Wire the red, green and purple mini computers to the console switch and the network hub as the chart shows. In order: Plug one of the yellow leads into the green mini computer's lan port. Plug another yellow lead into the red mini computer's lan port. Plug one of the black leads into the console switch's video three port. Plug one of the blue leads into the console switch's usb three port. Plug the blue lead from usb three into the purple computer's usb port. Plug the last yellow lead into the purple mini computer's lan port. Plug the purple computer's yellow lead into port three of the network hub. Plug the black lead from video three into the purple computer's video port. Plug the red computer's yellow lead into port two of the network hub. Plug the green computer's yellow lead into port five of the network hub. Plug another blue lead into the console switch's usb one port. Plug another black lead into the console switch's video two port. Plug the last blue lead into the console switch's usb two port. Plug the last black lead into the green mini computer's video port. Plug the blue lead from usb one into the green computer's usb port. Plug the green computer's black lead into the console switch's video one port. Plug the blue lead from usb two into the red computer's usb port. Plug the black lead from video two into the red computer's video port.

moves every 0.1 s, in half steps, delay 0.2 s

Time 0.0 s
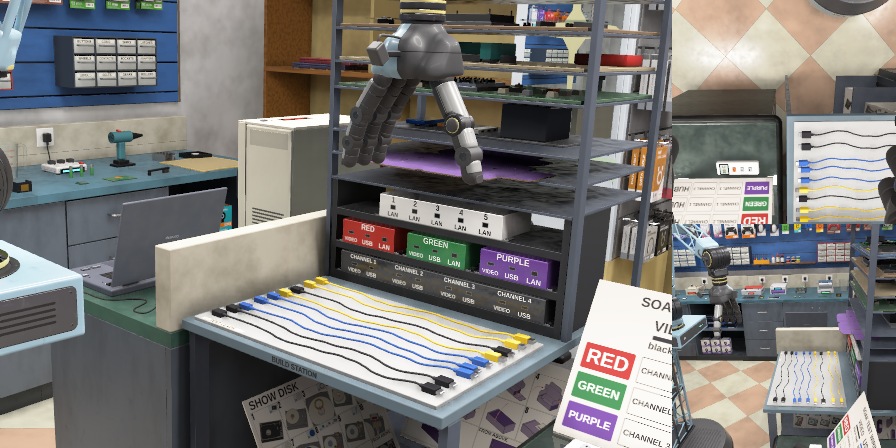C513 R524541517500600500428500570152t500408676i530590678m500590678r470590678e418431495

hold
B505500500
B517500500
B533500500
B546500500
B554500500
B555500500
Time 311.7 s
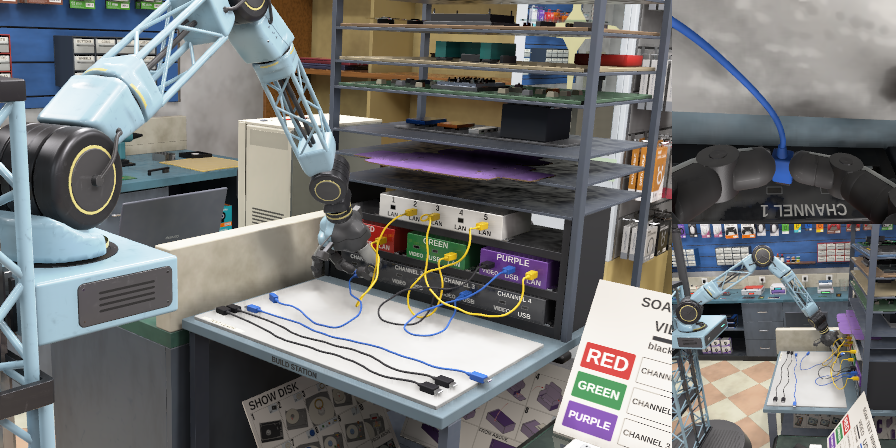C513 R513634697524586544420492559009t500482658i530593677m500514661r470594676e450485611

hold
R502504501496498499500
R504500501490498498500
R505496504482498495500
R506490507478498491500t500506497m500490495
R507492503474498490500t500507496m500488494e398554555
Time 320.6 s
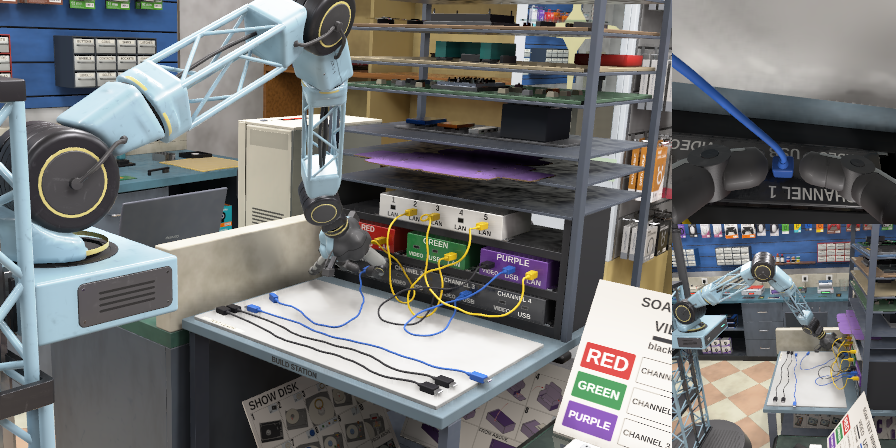C513 R518634700538572558416500555021t500477657i530623659m500521660r470625657e487493589

hold
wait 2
R502498501t500501500i500502498m500499500
Rt500504500m500495500
hold
Rt500504500m500495500
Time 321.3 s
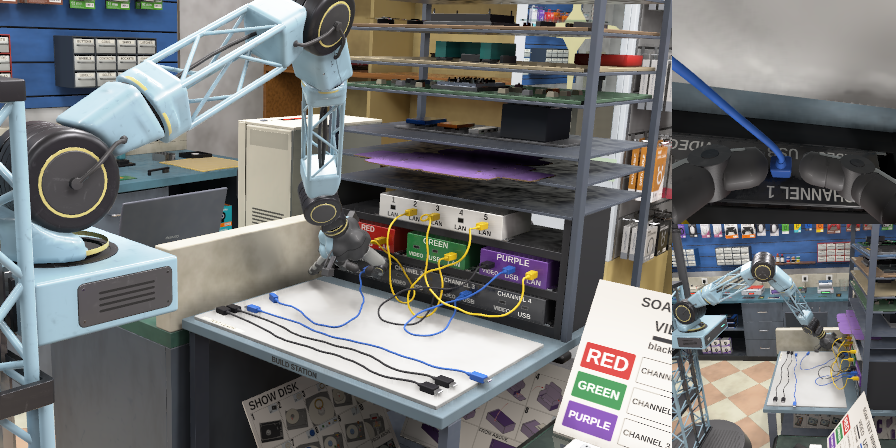C513 R518634700538572558416500555019t500478658i530623659m500520660r470625657e486493589

Rt500504500m500495500
Rm500495500
Rt500503500m500495500
Rt500499500m500499500
Rt500501499i500501499m500497498r500498502
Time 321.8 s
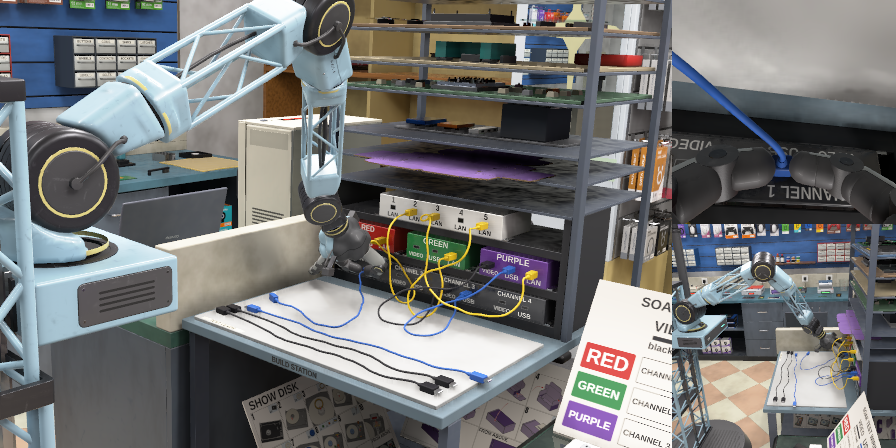C513 R518634700538572558416500555009t500482658i530622659m500514661r470625657e486493589

Rt500503498i500497502m500494496r500494505
Rt500504497i500493506m500493495r500493506
Ri500492507r500492506
Rt500505497i500494505m500492495r500492506
Ri500495504m500492496r500492506
Ri500495503r500492505
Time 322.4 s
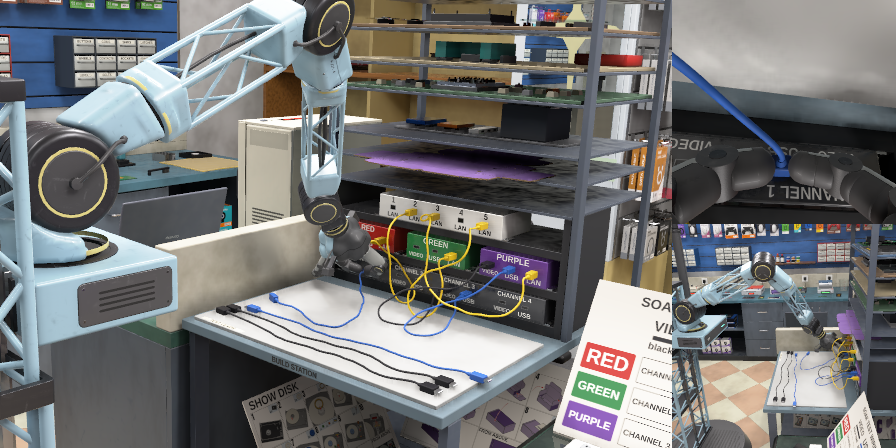C513 R518634700538572558416500555009t500482658i530613666m500513660r470617664e486493589

Rr500492505
Ri500498501r500492505
Ri500495503r500492505
R501498498i500494503r500492505
hold
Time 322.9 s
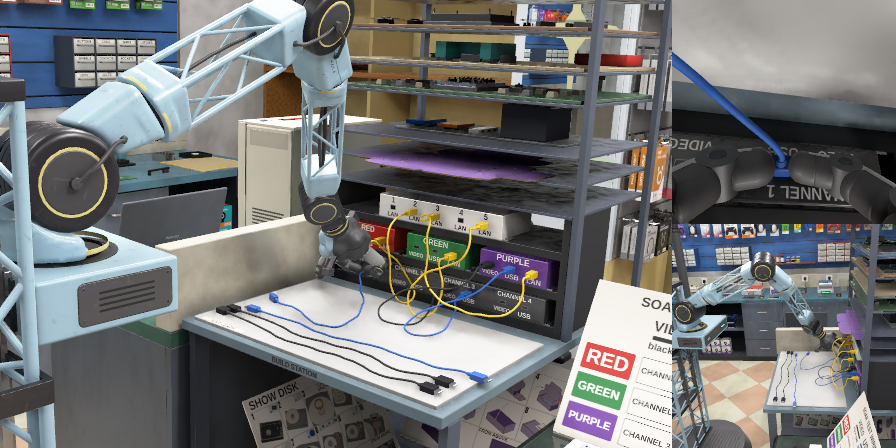C513 R518634700538572558416500555009t500482658i530608670m500513660r470605671e486493589

Ri500496502r500497501
Ri500495502
hold
R502500501t500509496i500498500m500485492
R501500503501502498500t500515492i500502499m500477485r500501499
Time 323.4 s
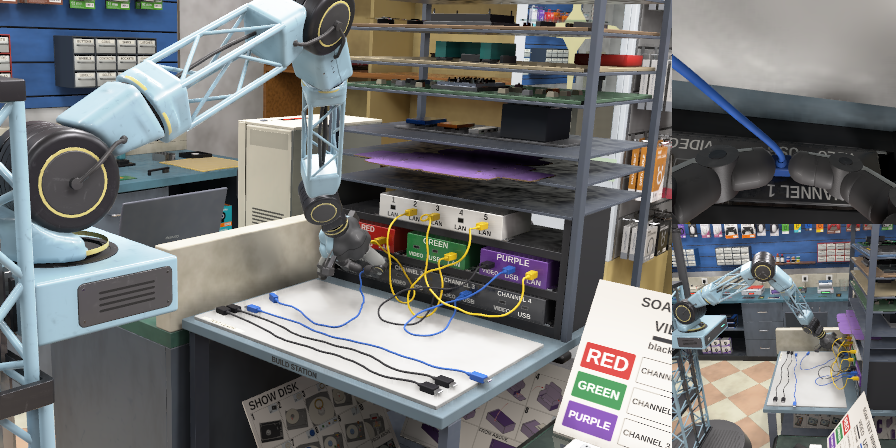C513 R518634700538572558416500555008t500482658i530598675m500513660r470598675e486493589

R502500507503504497500t500517490i500501500m500474482r500499500
R500500511506504496500i500498501m500473482r500498501
R499500513508504497500r500497501
R501500513508506495500i500496501
R502502511507506494500t500518489i500498501r500498501
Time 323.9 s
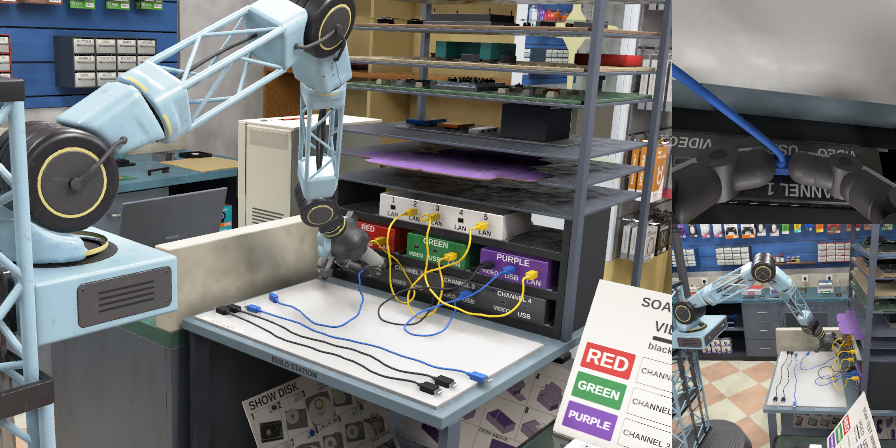C513 R518634701541569560418500557008t500482659i530597675m500513660r470597675e488494589

R504502512507504494500
R504500512506502496500
R506500511
R506500511
R508500512500500500500
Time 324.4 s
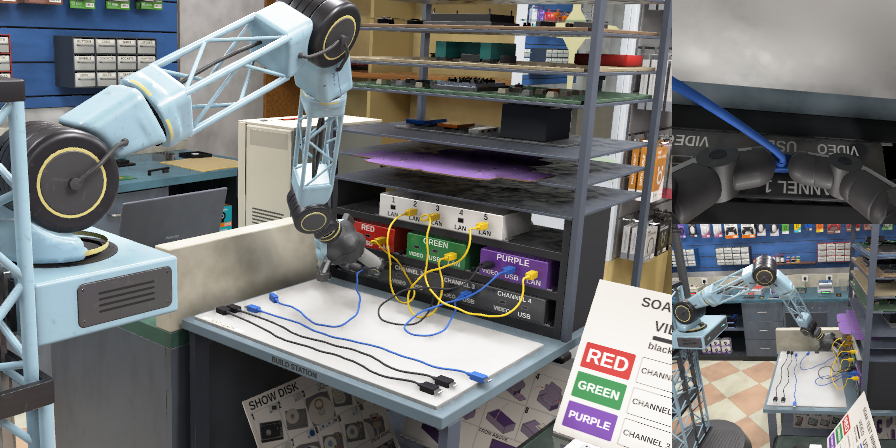C513 R518634702546564561420500560008t500482659i530595676m500513660r470595676e489497590

hold
hold
hold
hold
hold
hold
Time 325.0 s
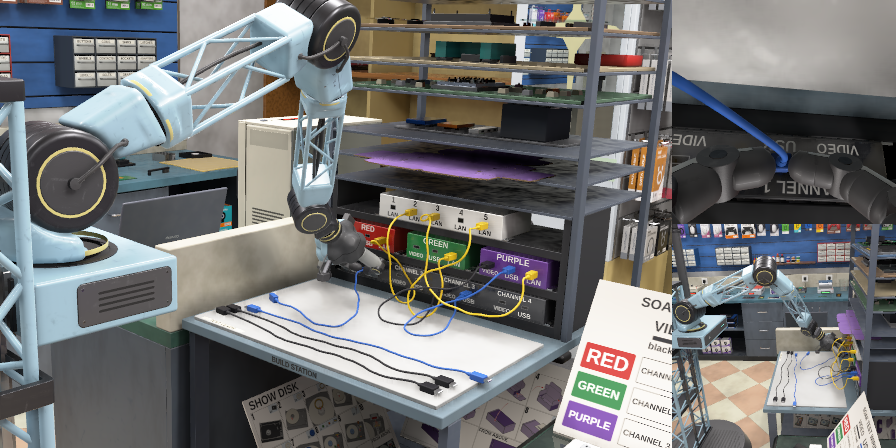C513 R518634703546564561420500560008t500482658i530595676m500513660r470595676e489498590

R503500503
R498498499t500513492m500479487
Rt500505497m500492496
Rt500499500m500500499
Rm500501500
R500500500t500499500
Rt500498500m500502500
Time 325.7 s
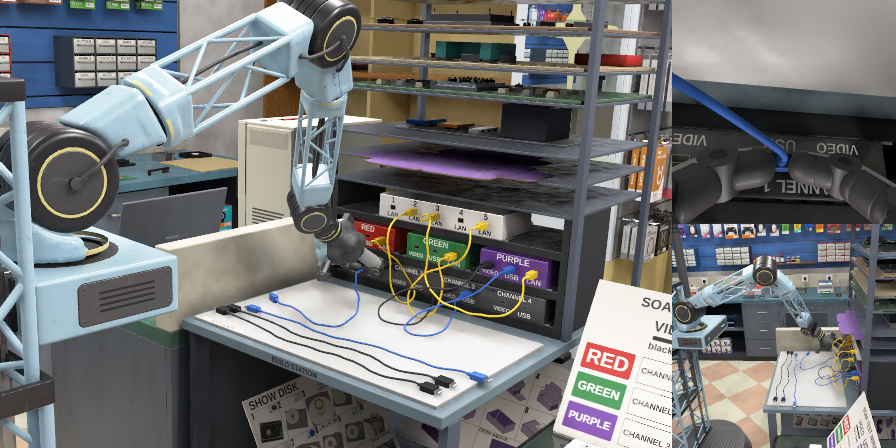C513 R518634703546564561420500560009t500481659i530595676m500513660r470595676e489497590

Rt500497500m500503500
Rm500502500
R499500497
R496496494m500501500
R492492488i500502499m500502500r500502499
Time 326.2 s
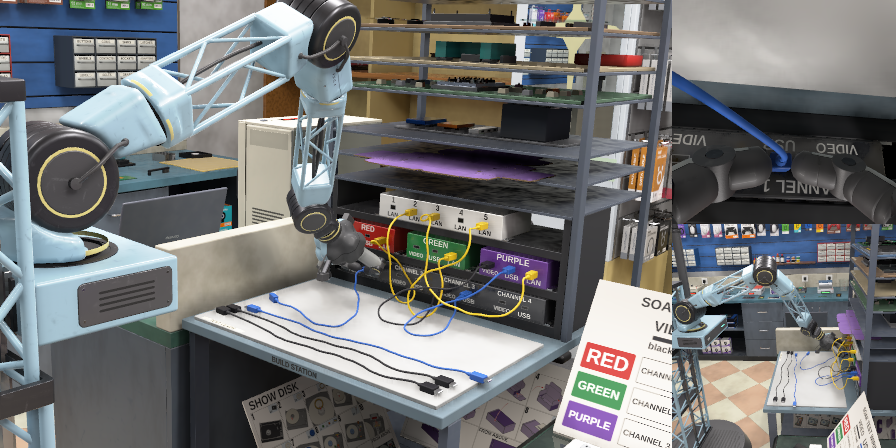C513 R518634703546564561420500560014t500479659i530595676m500516660r470595676e489497590

R487488482t500497500i500515492m500506500r500515492
R483486478i500520489r500520489
R478482472t500498500i500520488r500520488e492472486
R477480472i500516489r500516489e492470486
R484486481i500511491r500511491e495480492
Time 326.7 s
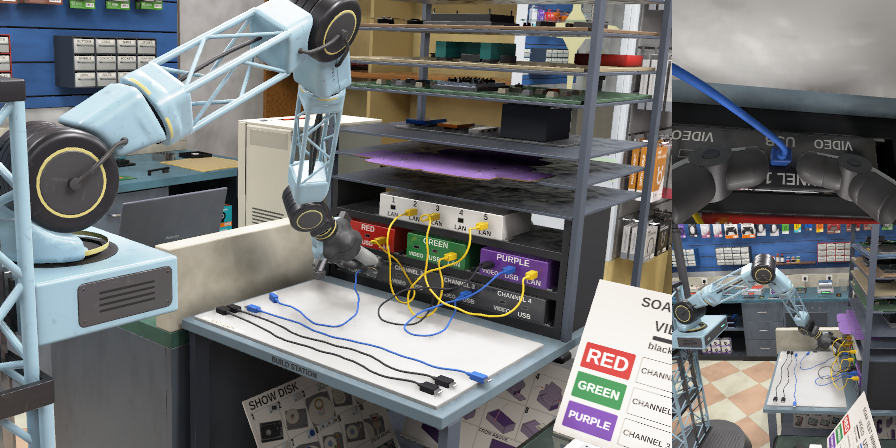C513 R515631698546564561420500560021t500476658i530610668m500521660r470610668e489493587

R494496493e497492497
Ri500504496e498498499
Rr500502498
R499496497
R490494486
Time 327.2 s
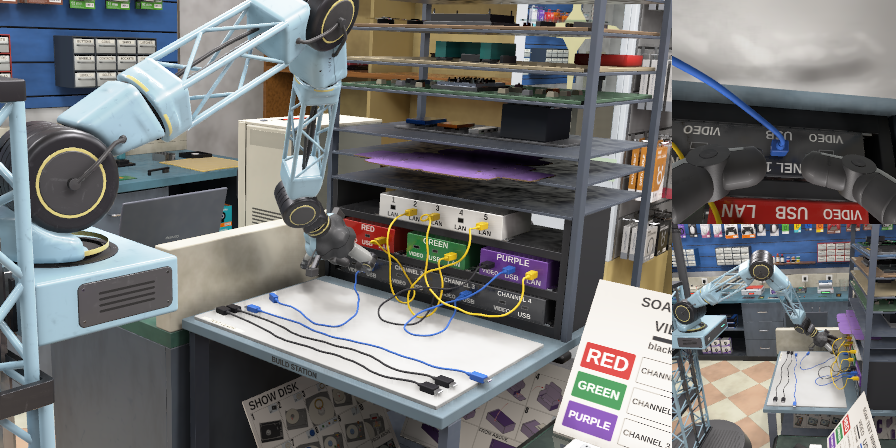C513 R512629695546564561420500560023t500476658i530623658m500522660r470624658e488490586

R478488474
R469482463
R465480457
R460478453
R455476449
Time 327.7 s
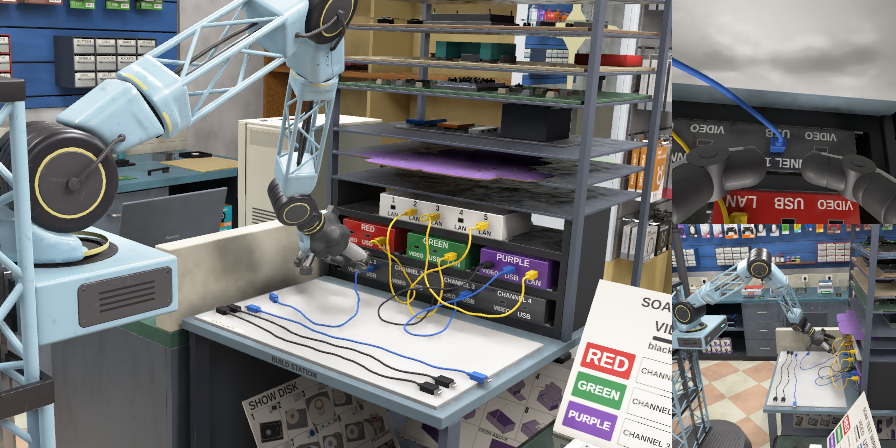C513 R508627690546564561420500560023t500476658i530624657m500522660r470624657e487487583

R453472444
R452472441
R451472443e478458479
R454472442e476456480
R464470437499506502500
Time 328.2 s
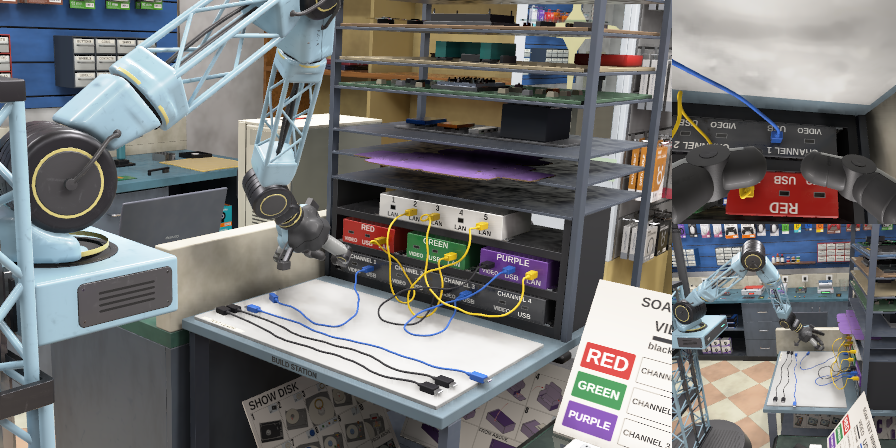C513 R495619675546564561420500560023t500476658i530624657m500522660r470624657e484475575

R481468431498514506500
R502470422495522509500
R516474414493530512500
R528480410492534514500
R536484411492534514500
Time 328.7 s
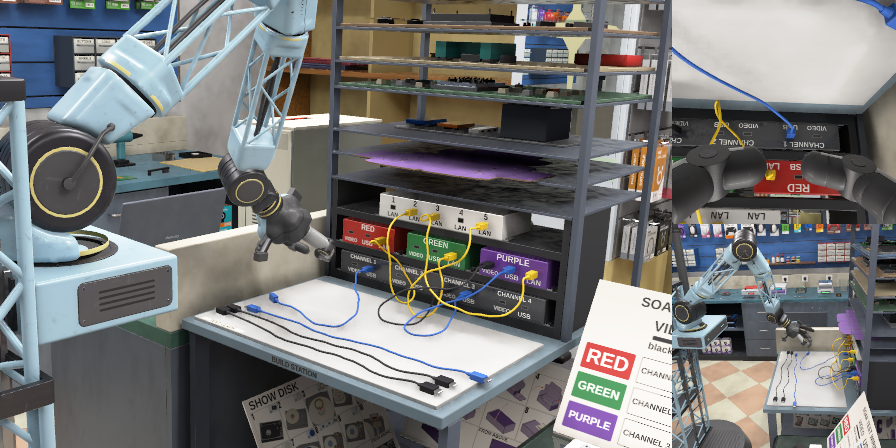C513 R490612657549567555427498568023t500476658i530624657m500522660r470624657e477462567

R541490411492534514500
R544492412492534514500
R546496413492534516500
R549500412494534517500
R549504412494534515500
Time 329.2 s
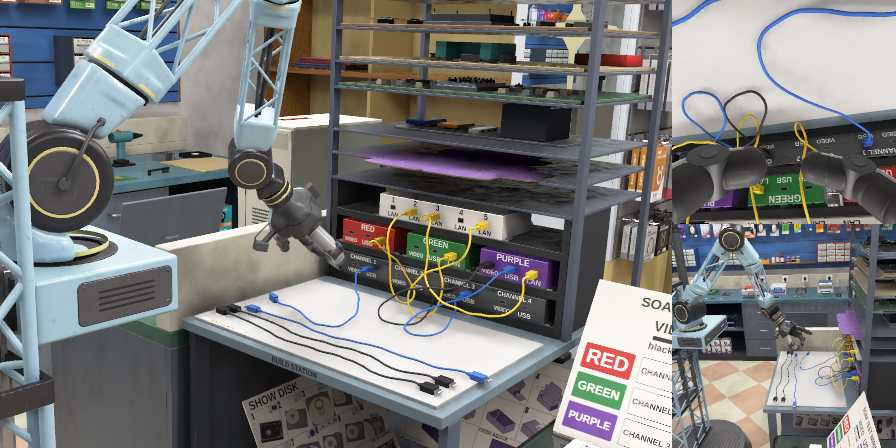C513 R500609633554576536451494587023t500476658i530624657m500522660r470624657e472452555

R551508410493534512500
R550512414493534512500
R550516414494536510500
R547520411496536509500
R545524410497536507500
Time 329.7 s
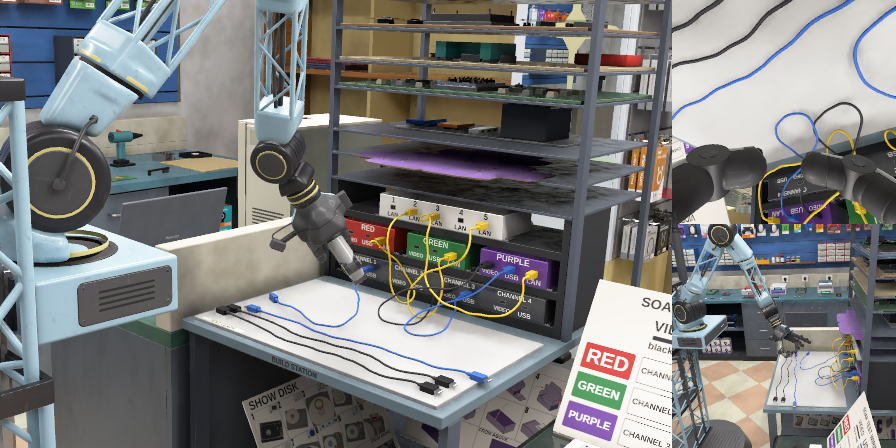C513 R512611610551584516480494598023t500476658i530624657m500522660r470624657e471449547

R543526409499536504500
R542530413499536502500
R539534414500536500500
R536538417501536496500
R534540423502534494500
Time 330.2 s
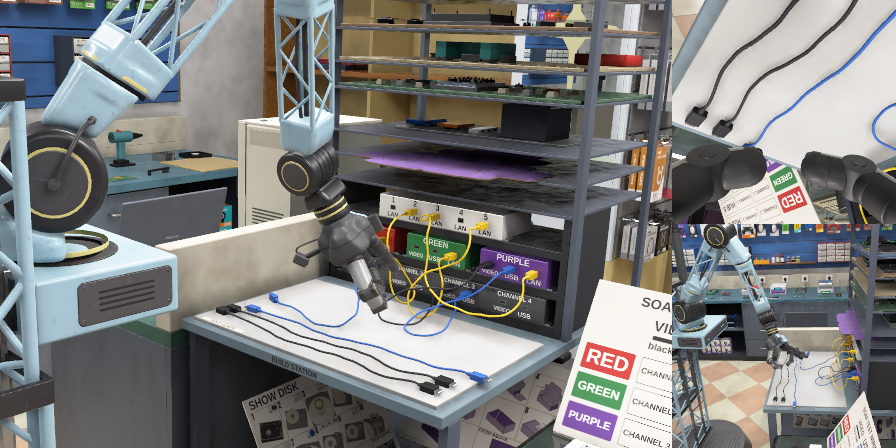C513 R524618586550587499512494599023t500476658i530624657m500522660r470624657e478453542

R529542430505532493500
R527540442505528493500
R524538454505522493500
R522536465504514495500
R519534477501508496500
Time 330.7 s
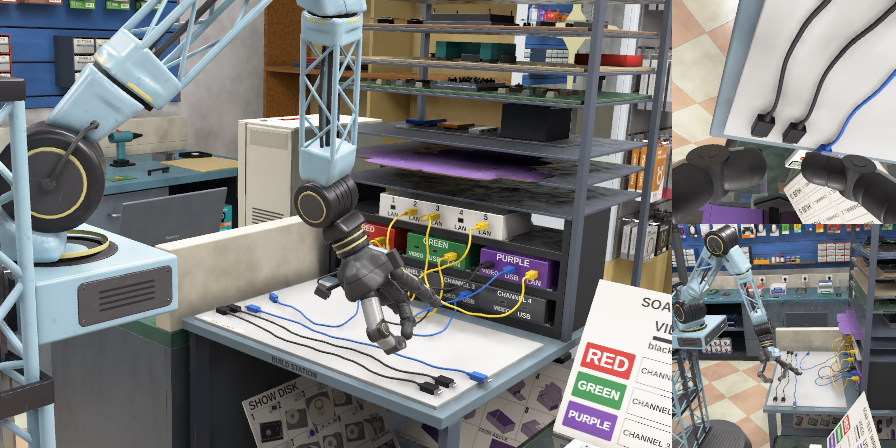C513 R532628568551585488539489591023t500476658i530624657m500522660r470624657e490462538

R512522490
hold
hold
hold
R501510503500502500500
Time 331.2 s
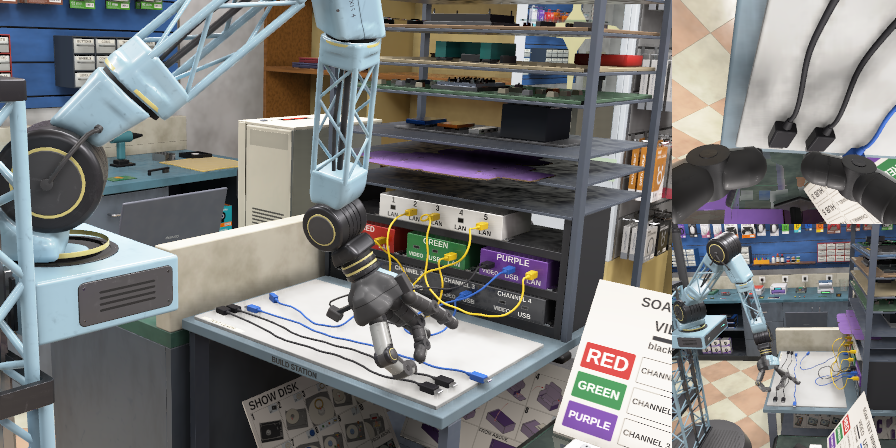C513 R535634564552584486544487589023t500476658i530624657m500522660r470624657e495466537

R503522508
R503528510500504500500
R503528508500504500500
R505524504
R509520499
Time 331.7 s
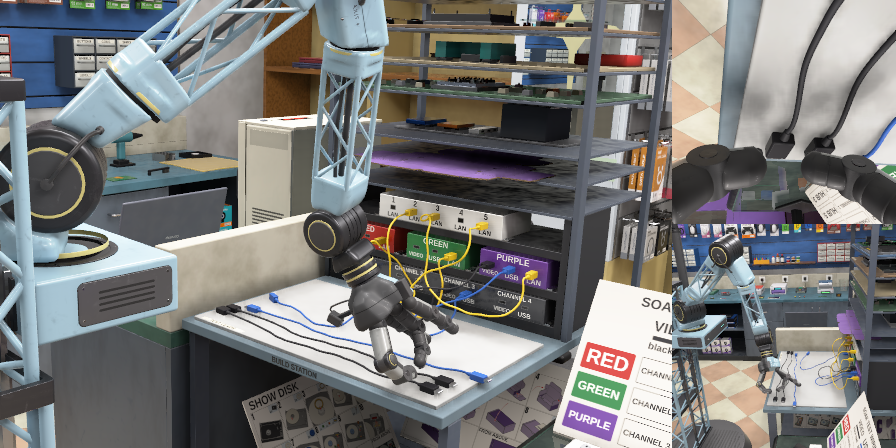C513 R536638565552584485546487588023t500476658i530624657m500522660r470624657e498471540

R511514494
R512510492
R511506494
R510502495
hold
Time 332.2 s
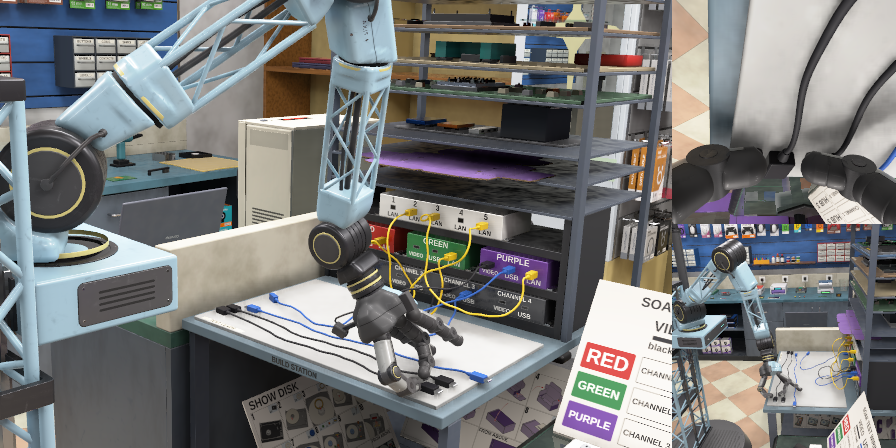C513 R538643564552584485546487588022t500476658i530624657m500522660r470624657e501475539

hold
Rt500501500m500498500
Rt500505500m500495500
Rm500495500
Rm500495500
Rt500499500m500498499
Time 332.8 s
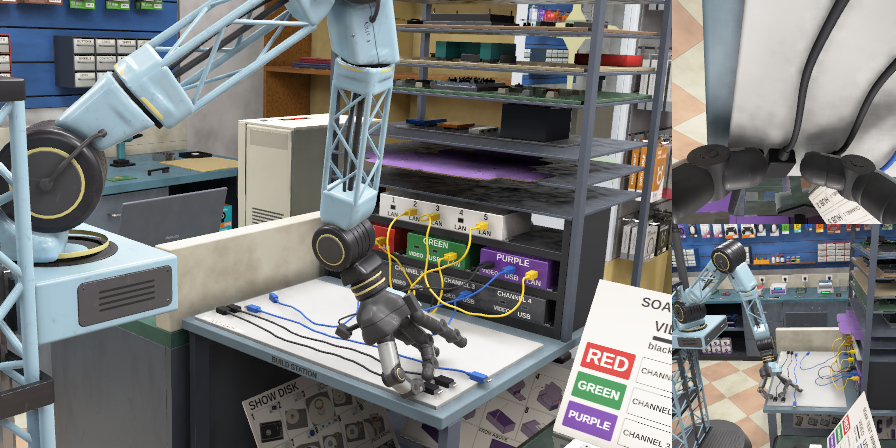C513 R539643564552584485546487588018t500478658i530624657m500519660r470624657e501475539

Rt500500499i500496504m500496498r500496504
Ri500494505r500493506
Rt500502499i500493506r500493506
Ri500492506
Ri500492506r500495504
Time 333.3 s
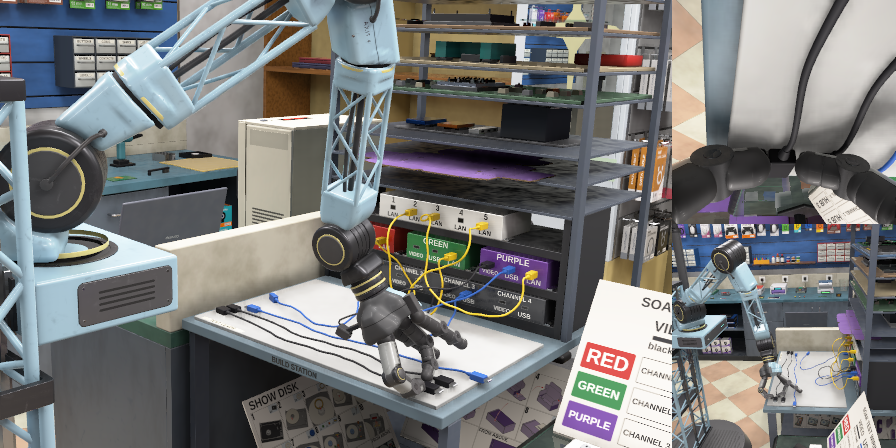C513 R539643564552584485546487588016t500478658i530619661m500518660r470619662e501475539

hold
Rt500503499m500496498r500496503
R500486500t500505498i500493505m500493497r500496503
R498470499t500507497i500492505m500489495r500495504
R494450504t500505497i500492505m500492496r500493505
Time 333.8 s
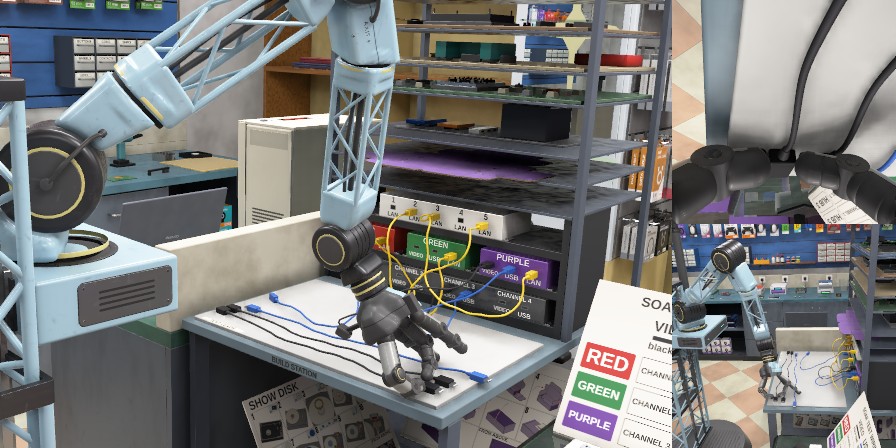C513 R539642564552584485546487588014t500480658i530613666m500516660r470614666e501474539

R487438512497498501500t500503498i500492505m500495498
R476432529493488506500t500504498i500492505m500494497r500498501
R464432550492478510500i500492504r500499501
R457436569492472510500r500498501e432444515
R455446579494470510500t500505497i500496502m500493496r500497502
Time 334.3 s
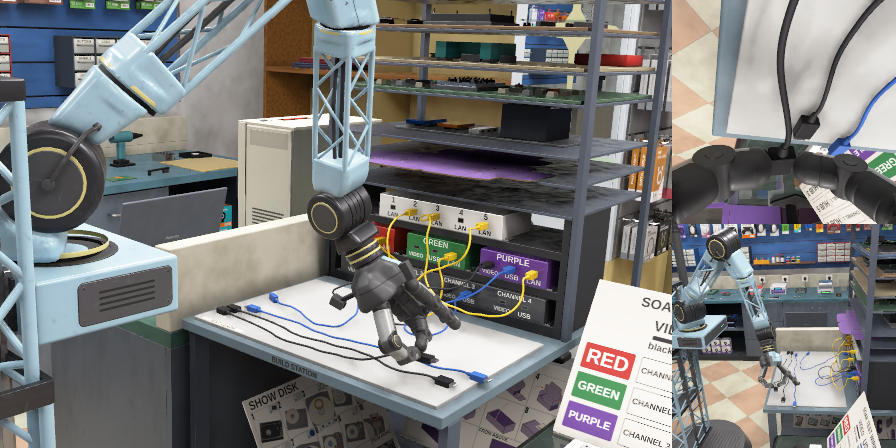C513 R534627569551585486539492592013t500480658i530601674m500516660r470608670e487459540

R455454585498470510500i500497501m500491496r500499501
R457458591500468511500t500506497i500497501m500490495r500498501
R456460592503468510500t500507496m500488494r500499500
R459462591505466508500t500508495m500487493r500501499
R461466592508466507500r500499501
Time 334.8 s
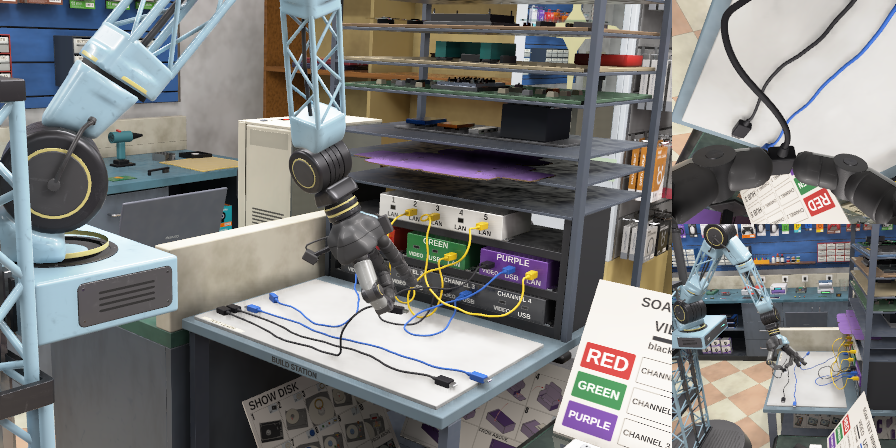C513 R524615589546589496515496599013t500480658i530595676m500516660r470605672e475451543

R462468593508466507500t500510495m500486493r500496502e482488495
R462472593510466506500r500497502
R466474590511464504500r500501499
R467480586512464502500t500509495r500500499
R468484584513464501500
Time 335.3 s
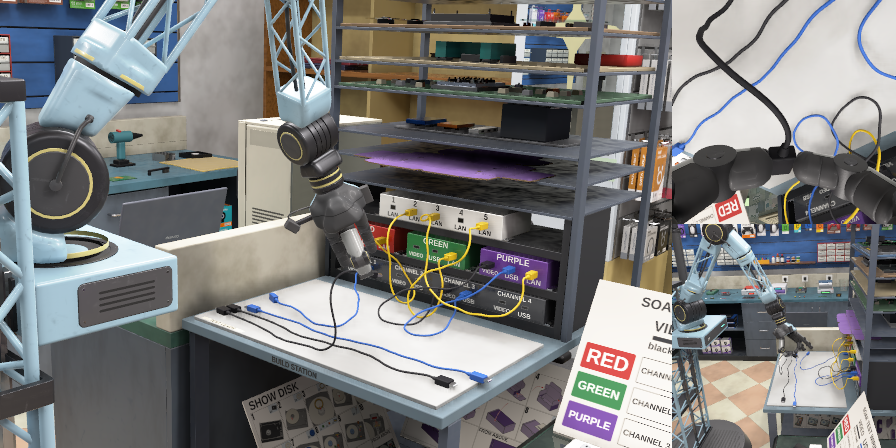C513 R513607614540591515485490598013t500480658i530595676m500516660r470602674e468447544

R470492578511464498500m500485492r500497501
R473498575511464498500r500495503
R475506572510466495500r500494503
R480512565509466493500
R482524557510466491500
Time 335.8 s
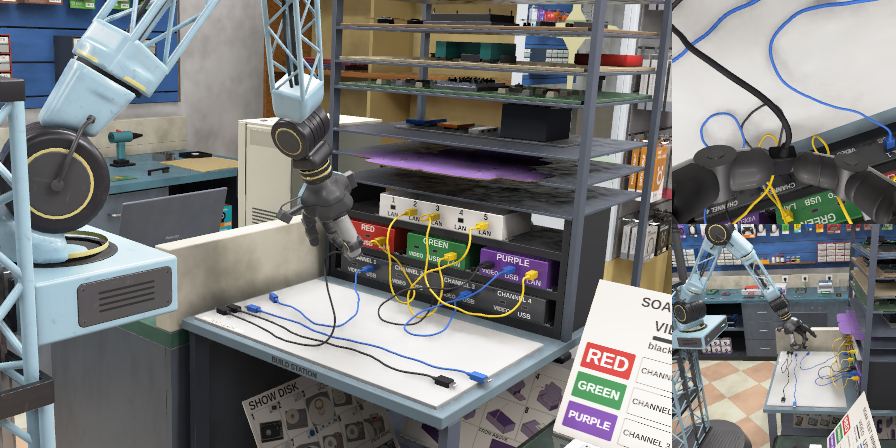C513 R504604637532587537452482586013t500481658i530595676m500517660r470598675e470449547

R486532553509466488500
R494544543506466485500
R499552536504468484500
R506554528501474485500
R518552526501480485500
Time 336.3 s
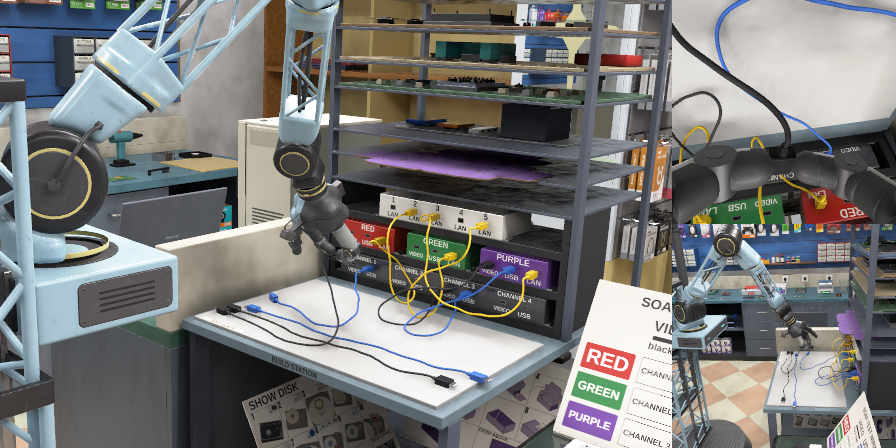C513 R501613651528582549427485566013t500481658i530595676m500516660r470595676e487463549

R533544538500488489500
R547536552
R555530564
R555530564
R554528561
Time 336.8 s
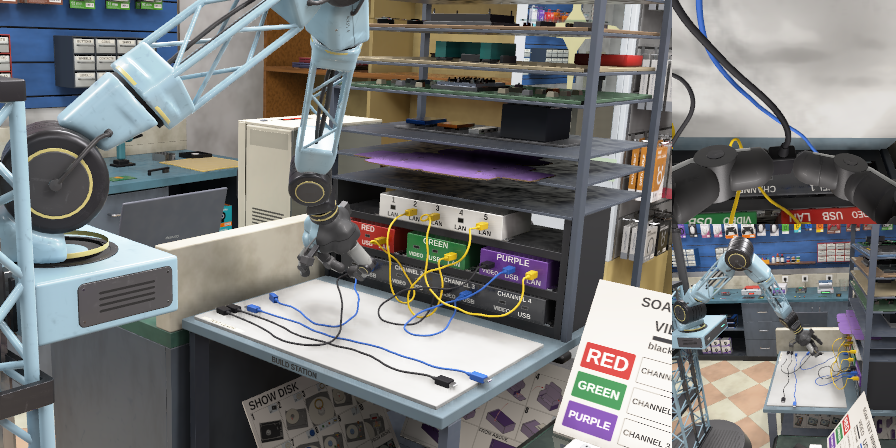C513 R510624662529581552420491559013t500481658i530595676m500516660r470595676e495476557

R551528558
R546526554
R542522548
R534518541e495524536
R530514535e493520534
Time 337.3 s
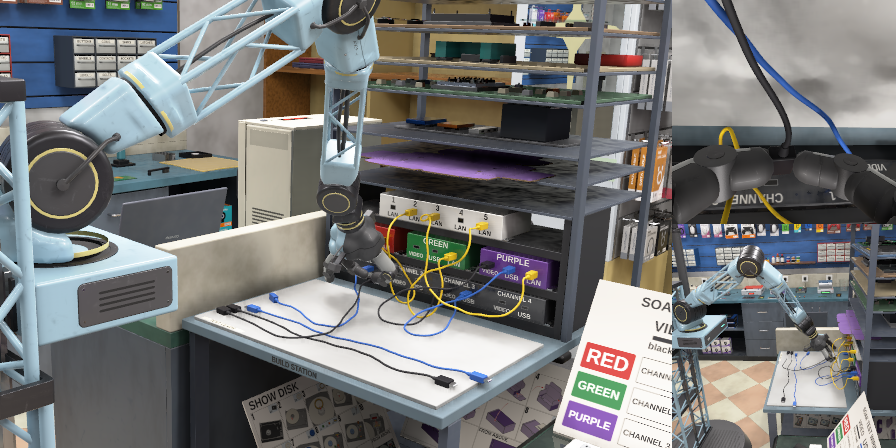C513 R523631677529581552420491559013t500481658i530595676m500516660r470595676e496485570

R524512526e494516526
R518508520t500508496r500499500e497514518
R510504512t500506497i500499501m500490495e498508510
Rt500504498m500492496r500499500e501504503
hold
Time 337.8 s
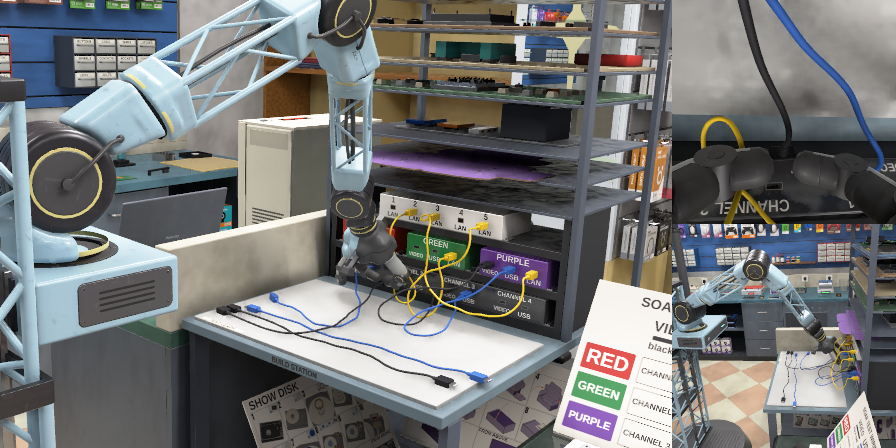C513 R529634684529581552420491559013t500480658i530595676m500516660r470594676e494489576

hold
hold
hold
hold
hold
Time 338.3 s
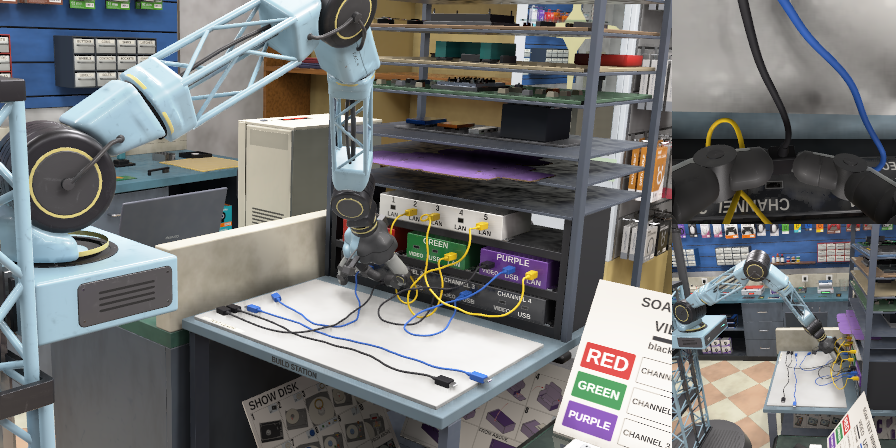C513 R529634684529581552420491559013t500480658i530594677m500516660r470594676e495489576

R505498504505498504500
R512496509510496508500
R517496511512494509500t500505498i500501499m500491496r500501500
R515496512510494508500t500506497m500490495
R509496510507496505500t500505498m500491496
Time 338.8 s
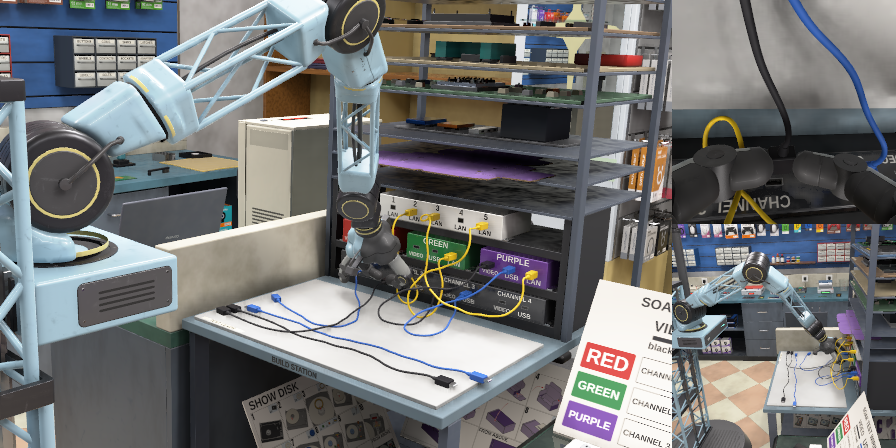C513 R530634685525579555419486557013t500480658i530594677m500516660r470594676e498491573

R506498507m500492496r500499500
R507498505t500506497m500491495r500499500
R506498507m500489494
R504500506t500508496m500488494
R507500505m500486493
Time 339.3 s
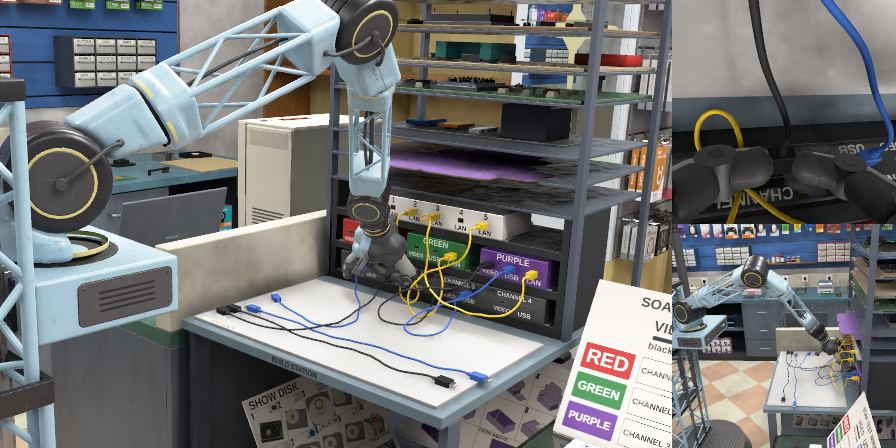C513 R532633687522577559418482554013t500480658i530595676m500516661r470595676e503495569

Rt500509495m500485492
Rt500510495m500484491
hold
hold
R503504503t500515492i500502500m500477486r500501500
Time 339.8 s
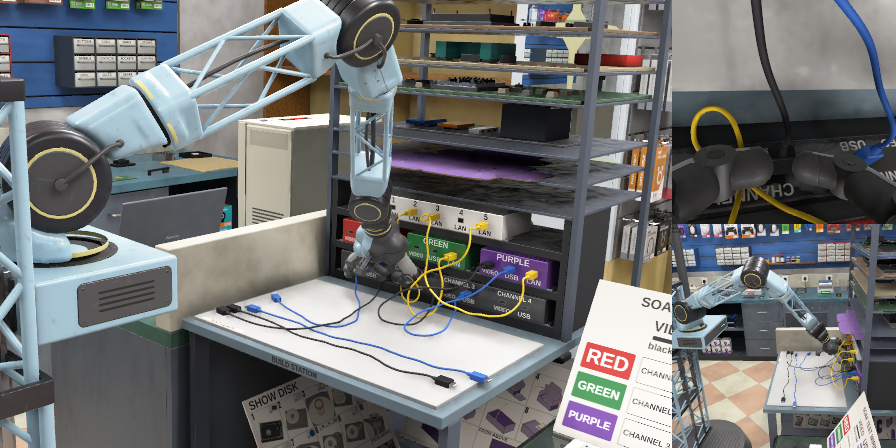C513 R533633688522577560418482554013t500480658i530595676m500516661r470595676e504496568

R504504506t500518489i500501500m500473482
Rm500472482r500500501
Ri500499500r500498501
Ri500499500m500472481
hold
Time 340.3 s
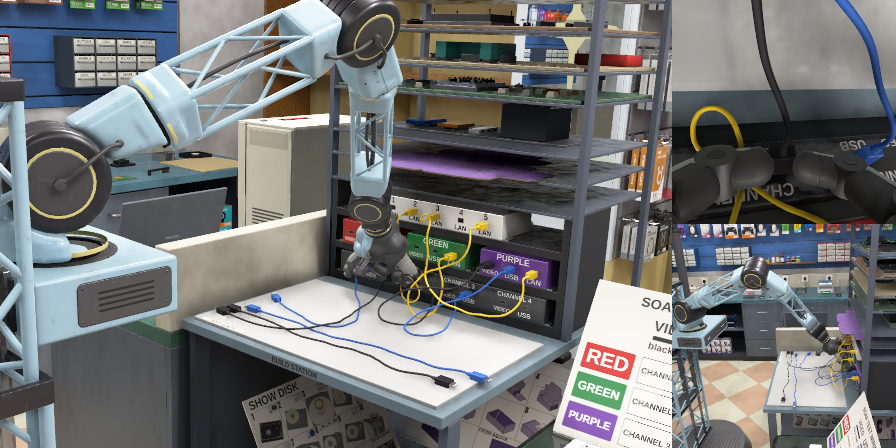C513 R533633688522577560418481554012t500481658i530596676m500516661r470598675e504496568

Rt500517490i500499500m500473483r500498501
R501502503499500502500t500515491m500476485r500498501
R498500499500500500500t500514492m500478487
R498500495t500513493m500479488
R494500493m500480489
R492500493t500512493m500481489
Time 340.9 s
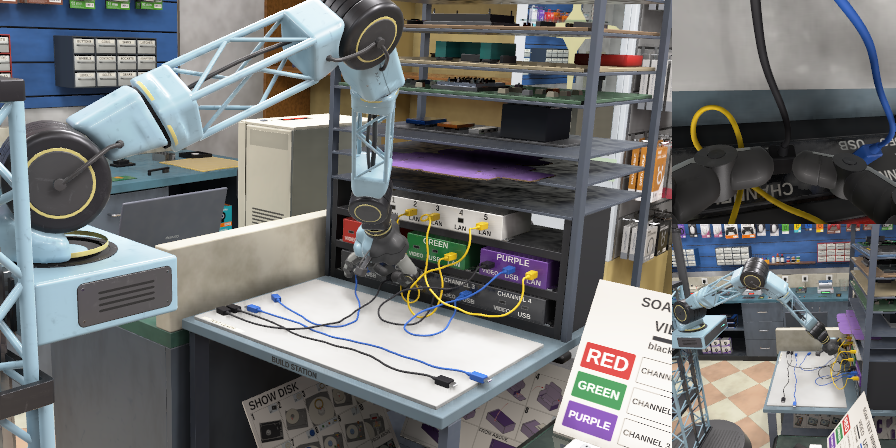C513 R533632688522576561418481553012t500481659i530594676m500516661r470596676e505497566

R492500493
R494500493t500510495m500484491
R497500497t500507496i500499501m500489494r500498501
Rt500506497m500490495
Ri500500501r500499500
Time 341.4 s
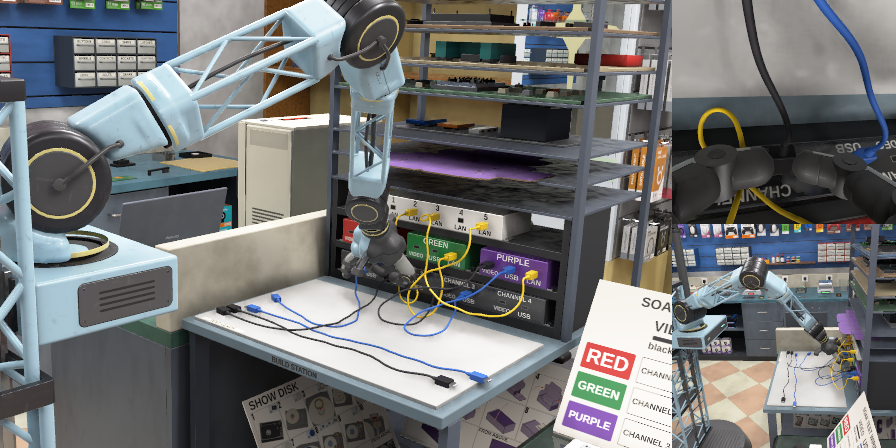C513 R531632686522577560418481554012t500481659i530594676m500516662r470595676e505496565

hold
R501500503i500501500
R503502503501502503500
R505502504500502504500
R505500504
